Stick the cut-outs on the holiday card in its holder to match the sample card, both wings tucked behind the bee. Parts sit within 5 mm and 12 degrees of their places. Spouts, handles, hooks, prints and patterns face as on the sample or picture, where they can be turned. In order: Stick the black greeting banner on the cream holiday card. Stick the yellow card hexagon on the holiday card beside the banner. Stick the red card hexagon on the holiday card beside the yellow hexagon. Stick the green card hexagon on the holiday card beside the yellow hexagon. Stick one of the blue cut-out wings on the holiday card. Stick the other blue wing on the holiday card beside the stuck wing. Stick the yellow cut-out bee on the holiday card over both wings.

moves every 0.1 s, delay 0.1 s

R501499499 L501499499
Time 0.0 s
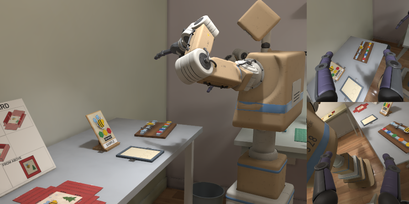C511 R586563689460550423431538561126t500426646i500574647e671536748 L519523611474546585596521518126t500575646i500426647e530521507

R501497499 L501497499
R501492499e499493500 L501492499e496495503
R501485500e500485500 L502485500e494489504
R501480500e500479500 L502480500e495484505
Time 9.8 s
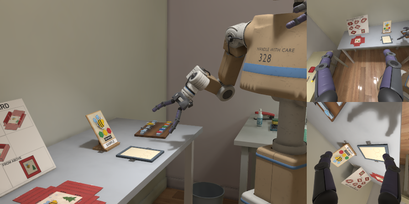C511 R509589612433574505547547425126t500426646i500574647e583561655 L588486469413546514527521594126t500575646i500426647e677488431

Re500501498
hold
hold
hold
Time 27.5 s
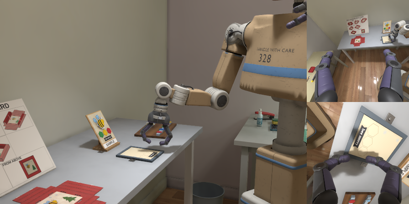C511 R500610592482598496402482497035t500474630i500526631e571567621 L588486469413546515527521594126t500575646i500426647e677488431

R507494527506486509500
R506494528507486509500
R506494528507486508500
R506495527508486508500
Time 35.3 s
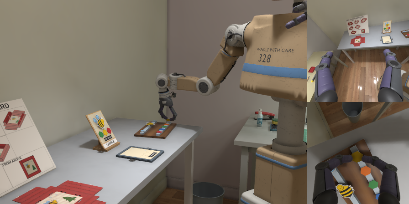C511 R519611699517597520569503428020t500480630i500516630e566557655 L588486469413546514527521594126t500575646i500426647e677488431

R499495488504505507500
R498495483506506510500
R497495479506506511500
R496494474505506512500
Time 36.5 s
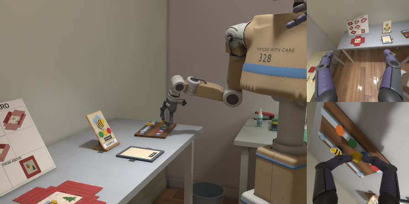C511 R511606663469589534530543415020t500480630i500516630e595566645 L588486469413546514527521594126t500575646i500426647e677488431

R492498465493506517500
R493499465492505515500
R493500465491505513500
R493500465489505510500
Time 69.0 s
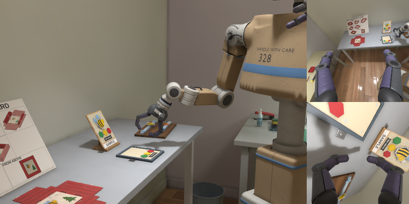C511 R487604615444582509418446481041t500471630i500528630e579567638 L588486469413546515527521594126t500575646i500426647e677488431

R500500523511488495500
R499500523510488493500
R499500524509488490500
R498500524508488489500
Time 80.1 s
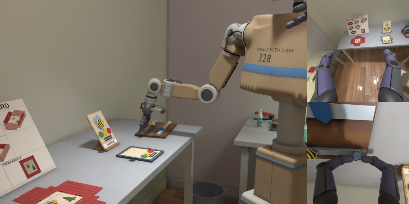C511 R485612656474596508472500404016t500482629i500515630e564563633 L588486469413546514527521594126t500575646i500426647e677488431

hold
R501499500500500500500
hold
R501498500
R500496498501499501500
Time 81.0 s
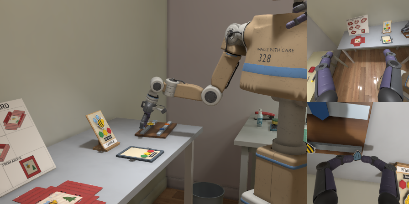C511 R484609651467594513479506402016t500482629i500515630e568565634 L588486469413546514527521594126t500575646i500426647e677488431

R497493469506492508500
R497493467505492508500
R497494466504492508500
R496495465503491508500
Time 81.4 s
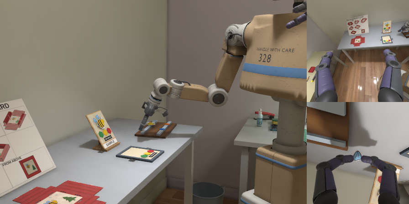C511 R482607637455588517490514401016t500482629i500515630e574565640 L588486469413546514527521594126t500575646i500426647e677488431

R496496465502491507500e499496512
R496497465501491506500
R496498466500491504500
R496499466499491499500
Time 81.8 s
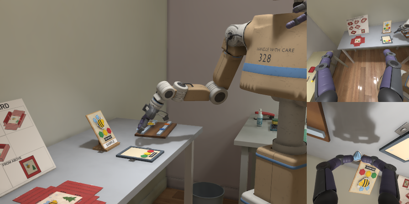C511 R480606623446583514500516401016t500482629i500515630e573563644 L588486469413546514527521594126t500575646i500426647e677488431

R495500465498491495500
R494501466498492490500
R493502466498491485500
R494503466498491484500
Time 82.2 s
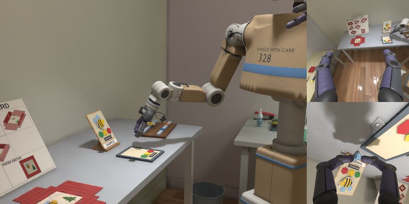C511 R477607606457590504516512402016t500482629i500515630e564564629 L588486469412546514527521594126t500575646i500426647e677488431

R494505466499492484500
R494506467500492483500
R494507469500491483500
R495507473501491484500
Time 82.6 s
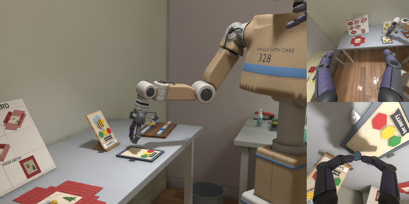C511 R474611590481598499531505405016t500482629i500515630e549555614 L588486469412546514527521594126t500575646i500426647e677488431

R496508480502492485500
R498507487501494488500
R500506493500496492500
R501503499500498496500
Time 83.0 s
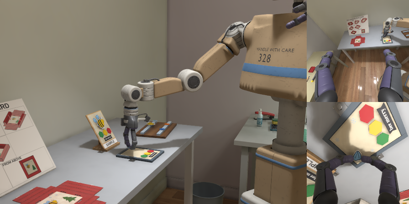C511 R473614583498600500540501408016t500482629i500515630e538544608 L588486469412546514527521594126t500575646i500426647e677488431

hold
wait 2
R502499501
hold
hold
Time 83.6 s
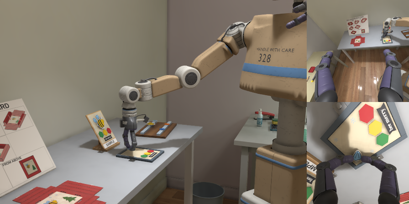C511 R473615583500600500541500409016t500482629i500515630e535540607 L588486469413546514527521594126t500575646i500426647e677488431

hold
hold
hold
R502498502
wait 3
R502503500
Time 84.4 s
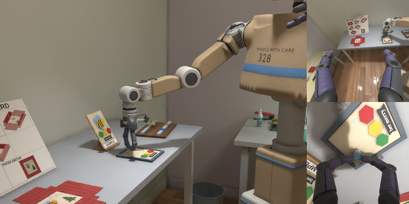C511 R474615583500600500541500409016t500482629i500515630e535541607 L588486469413546514527521594126t500575646i500426647e677488431

R502507499
R502507500
R502506501
R502505502
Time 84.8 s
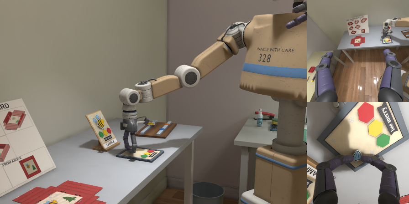C511 R474618583500600500541500409016t500482629i500515630e534539606 L588486469413546514527521594126t500575646i500426647e677488431

R502503502
hold
hold
hold
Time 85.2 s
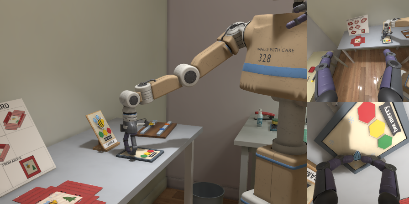C511 R474619583500600500541500409016t500482629i500515630e534538606 L588486469412546514527521594126t500575646i500426647e677488431

R502501501
hold
hold
hold
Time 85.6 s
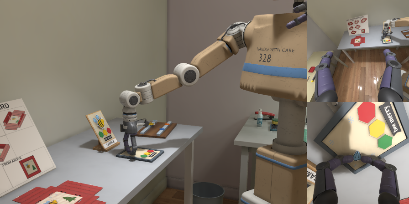C511 R474619583500600500541500409016t500482629i500514629e533537606 L588486469412546514527521594126t500575646i500426647e677488431

Rt500501500i500498500
Rt500500501i500499500
Rt500498500i500502500
Rt500495500i500505500
Rt500495501
hold
Ri500503501
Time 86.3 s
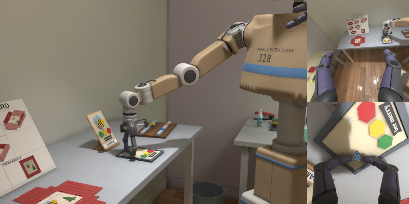C511 R473620583500600500541500409023t500478629i500518629e533537606 L588486469413546514527521594126t500575646i500426647e677488431

Rt500498501
hold
hold
Rt500498501i500502501
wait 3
Rt500496501i500506502
R502497502t500495501i500507502
R502494501i500507502
R502491501t500500501i500505501
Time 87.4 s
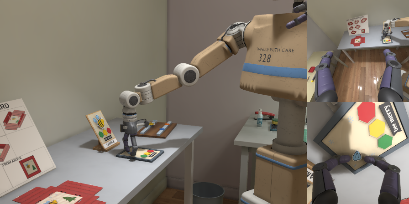C511 R474619583500600500541500409033t500474630i500523630e533538606 L588486469412546514527521594126t500575646i500426647e677488431

R503489504499501502500t500503500i500500499
R504488509499503505500i500498500
R507488517499506508500i500497500
R508486524499508511500i500498500
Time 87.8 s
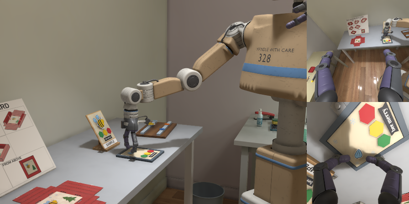C511 R474615585495600500538502408034t500475630i500526631e542549611 L588486469413546515527521594126t500575646i500426647e678488431

R510486534499509514500
R511487541500509515500
R512488547501509514500
R512488551502509514500
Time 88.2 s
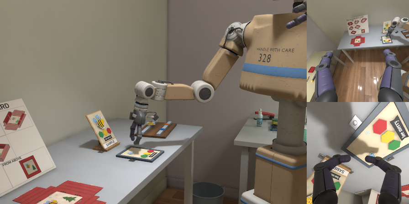C511 R478609600474597501525508403033t500475630i500524631e558562621 L588486469413546515527521594126t500575646i500426647e677488431

R512490552503509514500
R512492552504510514500
R512494552505510514500
R512495552506510512500
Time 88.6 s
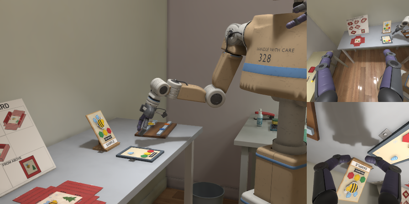C511 R482606620458590509511515402033t500475630i500524631e570565633 L588486469413546515527521594126t500575646i500426647e677488431

R512496551505509509500
R511497550504509505500
R510498551503510500500
R510499552501511496500
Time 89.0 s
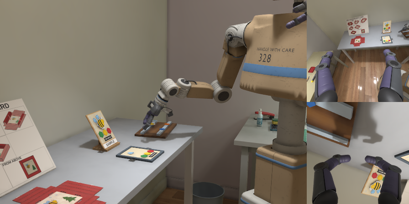C511 R487604645449583524492523403033t500475630i500524631e581562652 L588486469413546515527521594126t500575646i500426647e677488431

R510500551499510491500
R510501553497510488500
R510503552494510487500
R510503551493510488500
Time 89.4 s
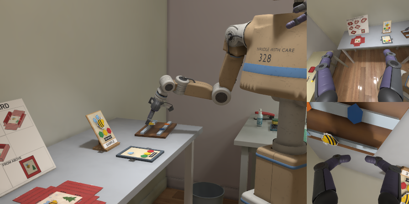C511 R491605666462588527482522404033t500475630i500524631e578565644 L588486469413546514527521594126t500575646i500426647e677488431

R511504553492510488500
R511504552491509488500
R509503547490509489500
R508503544490509490500
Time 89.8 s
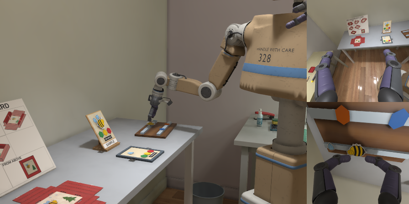C511 R496608690483597518470512405033t500475630i500524631e561557649 L588486469412546514527521594126t500575646i500426647e677488431

R507503536490509491500e475468532
R506502528490508492500e477466529
R504502519492507494500
R503502511495505496500
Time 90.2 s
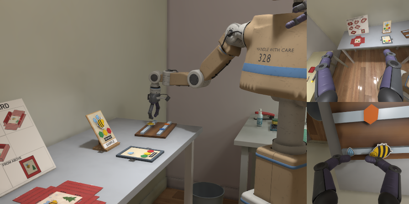C511 R498609703496600505461503408033t500475630i500524631e553546660 L588486470412546514527521594126t500575646i500426647e677488431

R503501504
hold
hold
hold
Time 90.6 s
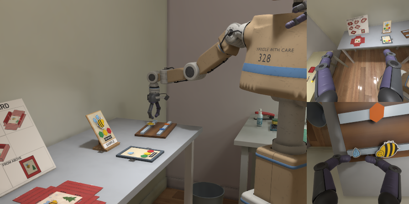C511 R499610706500600500457500410033t500475630i500524631e550540664 L588486469413546514527521594126t500575646i500426647e677488431

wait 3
R501498499
hold
R501498499
hold
hold
R501501502t500504500i500495500
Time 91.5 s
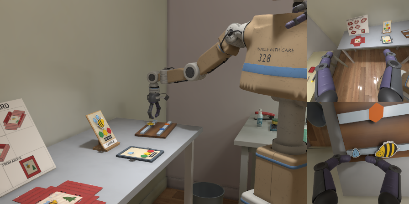C511 R499610706500600500457500410033t500475630i500524631e550540664 L588486470413546514527521594126t500575646i500426647e677488431

R502503504500501500500
R502505503i500495500
R501507502t500503500i500495500
R501507500i500495500
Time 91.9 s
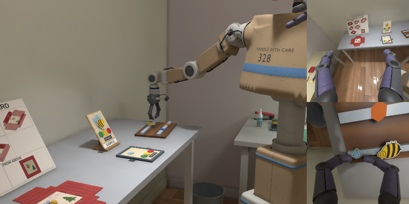C511 R499612707500600500456500410024t500479630i500520631e550538665 L588486470413546514527521594126t500575646i500426647e677488431

R502505500t500503500i500495500
Rt500503500i500495500
R501499500t500504500i500499500
Rt500499500
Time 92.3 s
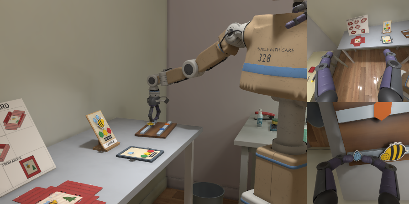C511 R499615707500600500456500410017t500482630i500515631e549536666 L588486469413546514527521594126t500575646i500426647e677488431

Rt500500499i500496498
hold
hold
R501499499502500505500i500497499
R501498499504500509500
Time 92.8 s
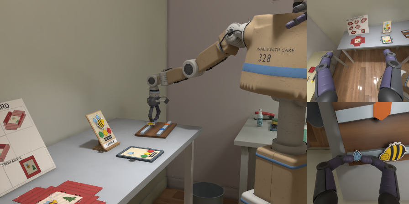C511 R499615707500600500456500410016t500482630i500515630e549536666 L588486469413546514527521594126t500575646i500426647e677488431

R503497500505500510500
R503496500505500510500t500502499i500497499
R503496499504500510500
R502495499504500509500
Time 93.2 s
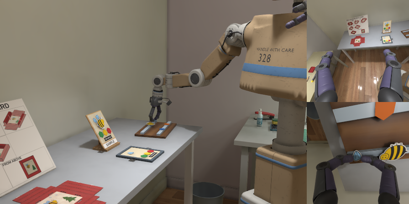C511 R499615707486599507456500410016t500482630i500514631e557549660 L588486470413546514527521594126t500575646i500426647e677488431

R502492500504500507500
R502492500502500504500
R501495500501500502500
R501497500
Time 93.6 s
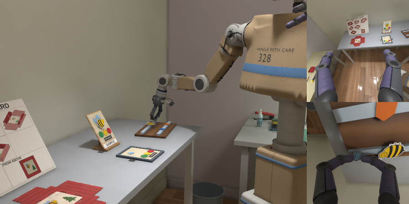C511 R499612707476596512456500410016t500482630i500514631e562554656 L588486469413546514527521594126t500575646i500426647e677488431

R501498500
hold
R501498499
R500496496501501501500
R499495491503501501500
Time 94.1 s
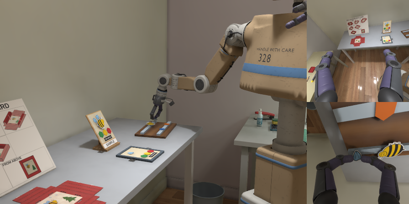C511 R499612707476596513456501410016t500482630i500514631e562555655 L588486469413546514527521594126t500575646i500426647e677488431

R498493482505502502500
R496493474507504504500
R494493464507504505500
R492493456506503506500
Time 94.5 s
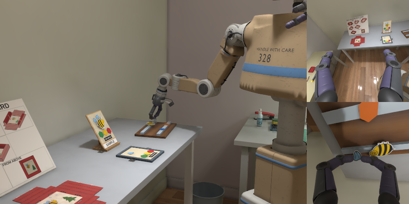C511 R497610700473594521453506412016t500482630i500514631e567560649 L588486469413546514527521594126t500575646i500426647e677488431

R491493451505502507500
R490494448504501509500
R490495448502501510500
R490496449500501510500
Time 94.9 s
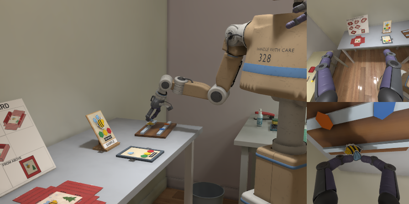C511 R492607677463588530448508415016t500482630i500514631e580565644 L588486469413546514527521594126t500575646i500426647e677488431

R490497448498500510500
R490498449497500510500
R490498450494499507500
R490499449491499504500
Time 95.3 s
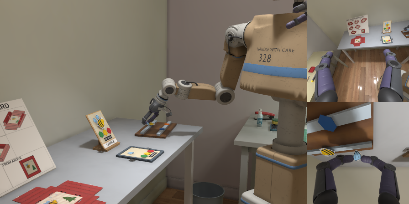C511 R488605654451582529447498415016t500482630i500514631e582564649 L588486469413546514527521594126t500575646i500426647e677488431

R489500448489500499500
R488501449488500494500
R488502450488500491500
R488503450489500488500
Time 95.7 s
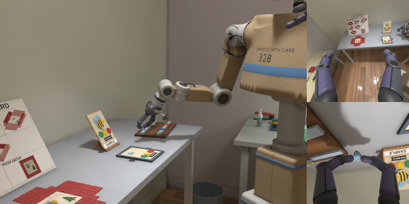C511 R483606631455588515446486417016t500482630i500514631e573566635 L588486469413546514527521594126t500575646i500426647e677488431

R488504449490501486500
R488505450492502486500
R488506453494502486500
R489507456495502485500
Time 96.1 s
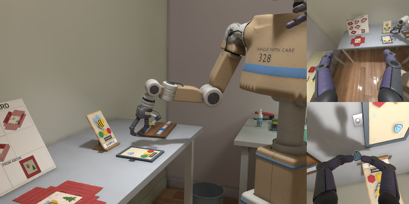C511 R478609611471596504442486420016t500482630i500514631e561563623 L588486469413546514527521594126t500575646i500426647e677488431

R491507463497502485500
R493507472498502486500
R495507482499502489500
R498506490500501493500
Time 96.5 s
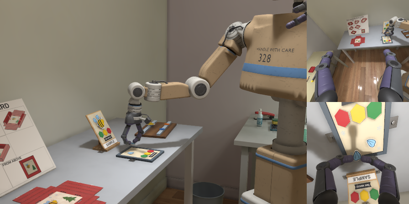C511 R474613594493600501437496422016t500482630i500514631e544551611 L588486469412546514527521594126t500575646i500426647e677488431

R501503497500501497500
hold
hold
hold
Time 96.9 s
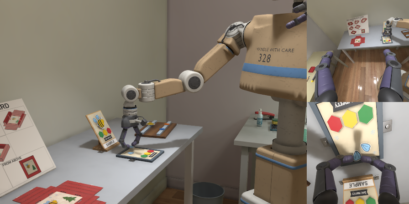C511 R474615591500600501436501423016t500482630i500514631e539545608 L588486469412546514527521594126t500575646i500426647e678488431

hold
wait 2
R501499503
hold
hold
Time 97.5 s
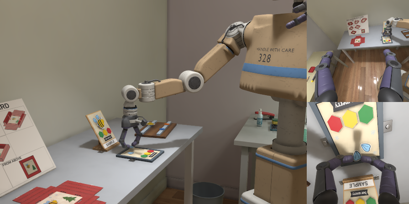C511 R474615591500600501436500423016t500482630i500514631e539545608 L588486469413546514527521594126t500575646i500426647e677488431

hold
R502501501
R502503501
R502504501
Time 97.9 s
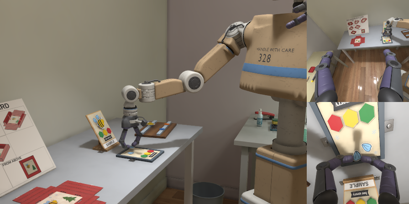C511 R474616591500600501436500423016t500482630i500514631e539545608 L588486469413546514527521594126t500575646i500426647e677488431

R501503501
hold
hold
hold
R501502500
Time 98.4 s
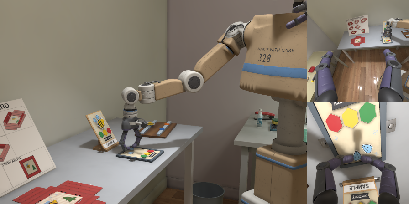C511 R474617591500600501436500423016t500482630i500514631e539545608 L588486469413546514527521594126t500575646i500426647e677488431

R501505499
R501504500
R501503501
hold
